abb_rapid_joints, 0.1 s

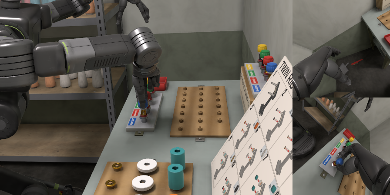R joints 129 74 -121 100 -46 69 110, 438 -317 79, 0 4 -100, 9 100 4, 19, tips 15 29 124, 24 63 125, 6 64 125, -10 43 56, -22 42 51. L joints 96 61 -55 122 73 -98 55, 468 252 196, 0 0 -100, -100 0 0, 96, tips 15 12 123, 21 -106 124, 4 -106 125, -13 -107 122, -28 -104 102. Torso joints 177. Base. Camera 363 -1309 508, 8 92 -39, 99 -12 -7
T_ROB_R: MoveAbsJ [129.1,73.8,-121.3,100.0,-46.3,68.9,110.4], vmax, fine, tool0;
T_ROB_R: g_MoveTo 19.5;
T_ROB_R: Set_thumb [14.6,29.3,124.0];
T_ROB_R: Set_index [23.5,63.2,124.9];
T_ROB_R: Set_middle [6.0,64.5,125.3];
T_ROB_R: Set_ring [-10.5,43.2,55.6];
T_ROB_R: Set_little [-22.1,42.0,50.8];
T_ROB_L: MoveAbsJ [96.2,60.7,-55.2,122.4,73.3,-98.3,54.7], vmax, fine, tool0;
T_ROB_L: g_MoveTo 96.0;
T_ROB_L: Set_thumb [15.1,12.0,123.1];
T_ROB_L: Set_index [21.1,-105.7,124.2];
T_ROB_L: Set_middle [4.0,-106.2,125.3];
T_ROB_L: Set_ring [-12.5,-106.9,121.5];
T_ROB_L: Set_little [-28.1,-104.4,102.2];
Set_torso [177.1];
Set_base [0.0,0.0,0.0];

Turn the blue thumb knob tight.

T_ROB_R: MoveAbsJ [129.2,73.9,-121.2,100.1,-46.5,68.7,111.0], vmax, fine, tool0;
T_ROB_R: g_MoveTo 19.9;
T_ROB_R: Set_thumb [14.6,28.2,124.0];
T_ROB_R: Set_index [23.5,64.2,124.9];
T_ROB_R: Set_middle [6.0,65.5,125.3];
T_ROB_R: Set_ring [-10.7,42.9,55.7];
T_ROB_R: Set_little [-21.6,41.9,50.7];
Set_base [-0.1,-0.1,0.0];
